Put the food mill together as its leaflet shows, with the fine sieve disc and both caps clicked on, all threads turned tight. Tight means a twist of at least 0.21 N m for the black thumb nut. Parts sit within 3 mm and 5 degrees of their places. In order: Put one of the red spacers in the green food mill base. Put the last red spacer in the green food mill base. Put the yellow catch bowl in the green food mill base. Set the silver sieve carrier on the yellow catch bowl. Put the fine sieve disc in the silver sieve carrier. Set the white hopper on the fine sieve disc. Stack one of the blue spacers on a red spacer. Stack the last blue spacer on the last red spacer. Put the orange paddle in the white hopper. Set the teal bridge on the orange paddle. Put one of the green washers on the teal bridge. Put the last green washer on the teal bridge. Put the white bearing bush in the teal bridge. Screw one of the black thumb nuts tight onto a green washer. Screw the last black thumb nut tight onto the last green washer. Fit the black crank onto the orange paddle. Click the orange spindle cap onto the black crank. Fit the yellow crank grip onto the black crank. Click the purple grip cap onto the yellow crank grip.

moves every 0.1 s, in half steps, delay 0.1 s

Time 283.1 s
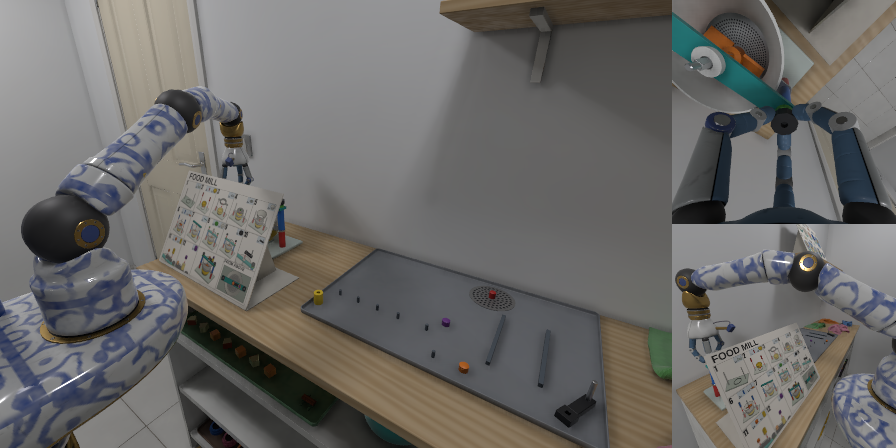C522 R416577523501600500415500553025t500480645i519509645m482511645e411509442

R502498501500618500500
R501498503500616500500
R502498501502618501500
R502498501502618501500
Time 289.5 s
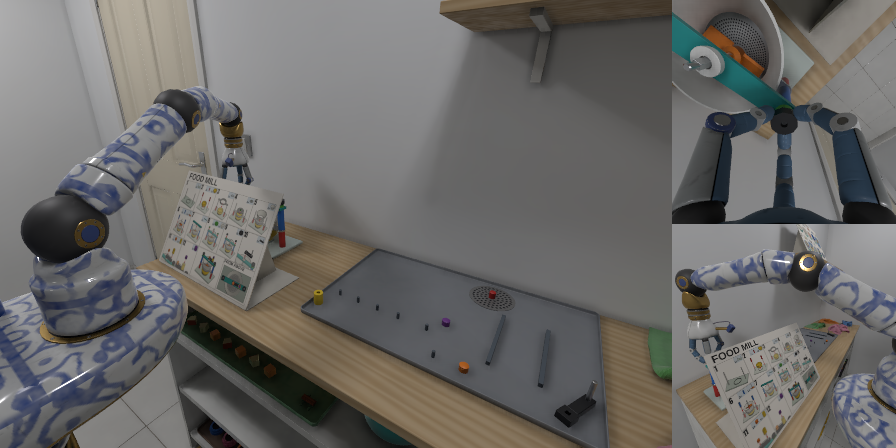C522 R416577523501600501415501553025t500479646i518510645m483511646e410509442

R500498500500616500500
R500498500499616502500
R500498500501618503500
R502500501502618501500
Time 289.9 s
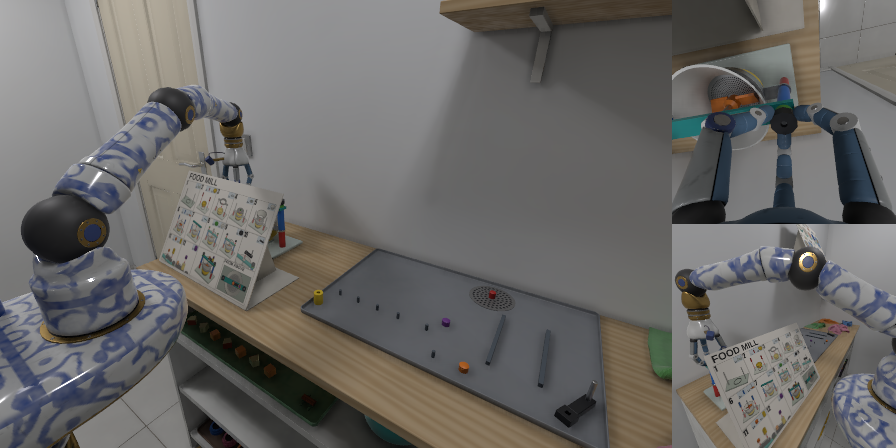C522 R416577523501600500488500599025t500479646i518510645m483510646e407508443

R500500500500616500500
R500498500500616500500
R500498500502616501500
R500500500502616501500
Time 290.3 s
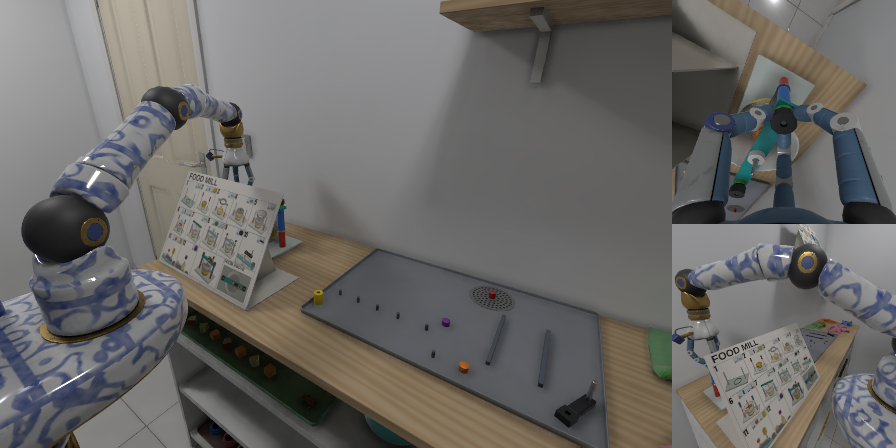C522 R416577523501600500561499579025t500479646i518510645m483510646e403507443

R502500501501618503500
R502498501499618502500e494502500
R500498500500618500500
R500500500500616500500
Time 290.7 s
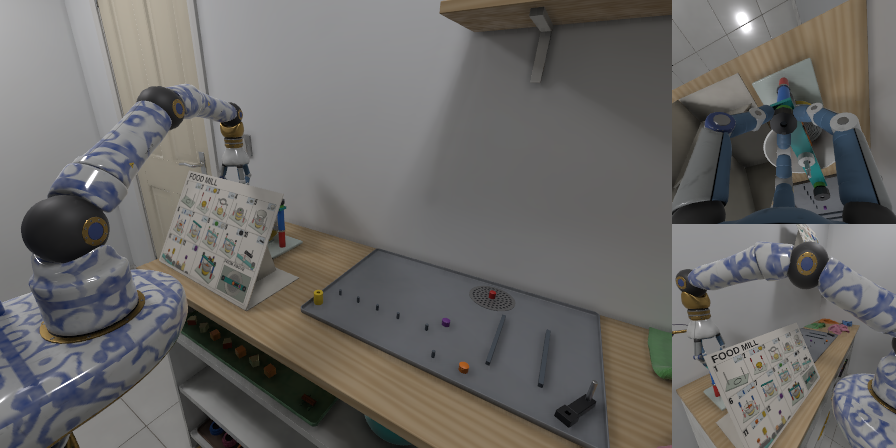C522 R416577523500600500600500503025t500479646i518510645m482510646e401507444

R500500500502616501500t500515493i484492492m517488490
R502500501500618500500
R502498501500612500500t500511495i488493494m513491493
R502500501500590500500t500504498i496498498m505497498
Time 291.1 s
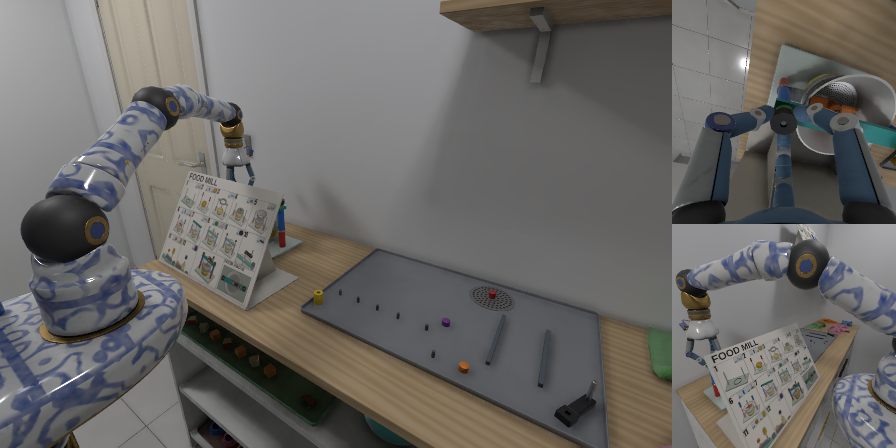C522 R416577523500600500557500418025t500479646i518511645m482510646e398507444

R500498500500562500500t500499500i501500500m500501500
R500498500500532500500t500499500m499500500
Rt500498500i501501500m499500500
R500500500t500498500i502501500m498500500
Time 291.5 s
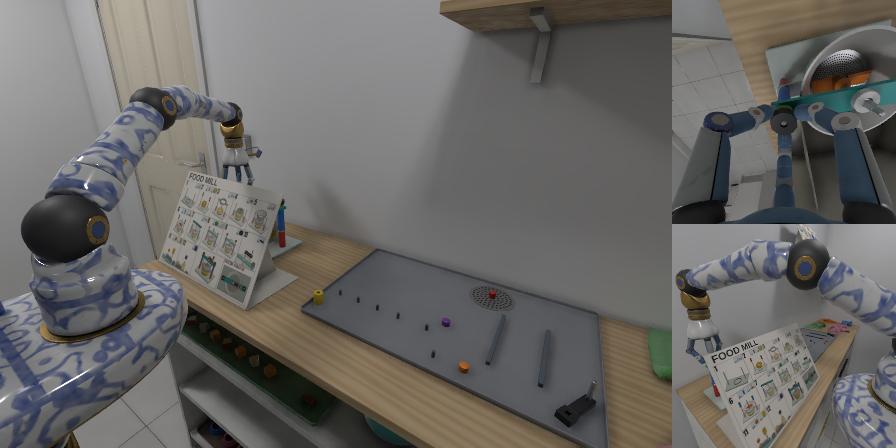C522 R416577523500600501521500402029t500477646i519511645m481512646e396508445

R500500500501500498500t500495500i504503500m495502500
Ri504503501m494503500
R500500500500500500500i504502501
R500500500t500498501
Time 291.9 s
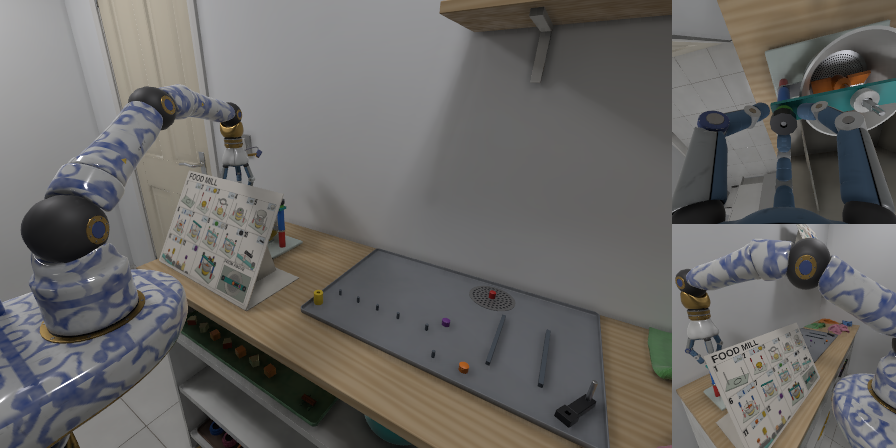C522 R416577523501600501521501402039t500472646i523513646m476514646e395507444

R500500500500494500500i502501500
R500498500500462500500i501501500
R500498500500428500500
R503498499500404500500
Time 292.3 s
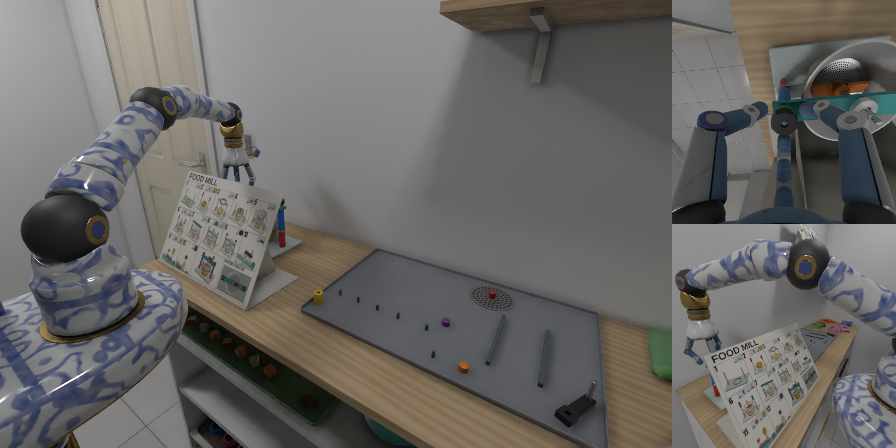C522 R416577523501600501533500406043t500471647i525514646m474515646e396507444

R501498498500388500500
R500500500501384498500
R500500500501384498500
R500498500498384499500
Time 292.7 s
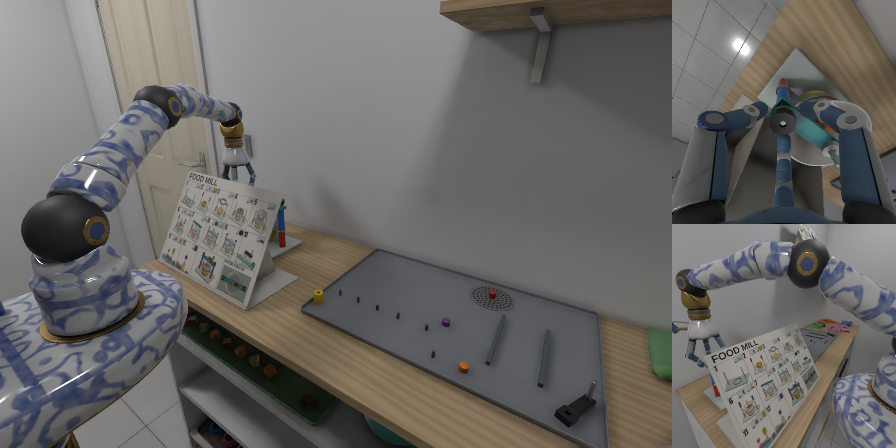C522 R416577523501600501590500457043t500471647i525515646m474515646e399507444

R500498500498384499500
R500500500500384500500
R501500498500382500500
R501500498500382500500
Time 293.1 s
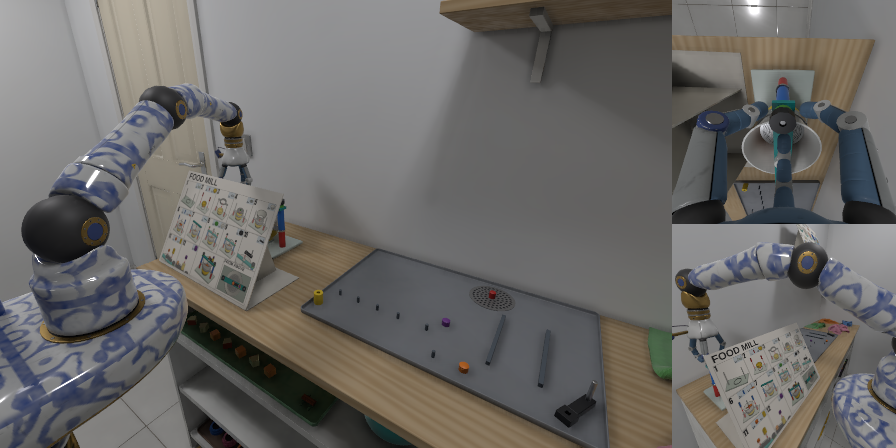C522 R416577523501600501585499553043t500471647i525515646m474515646e402507443

R498500499498384499500
R500500500499384497500
R500500500500384500500
R500500500500384500500
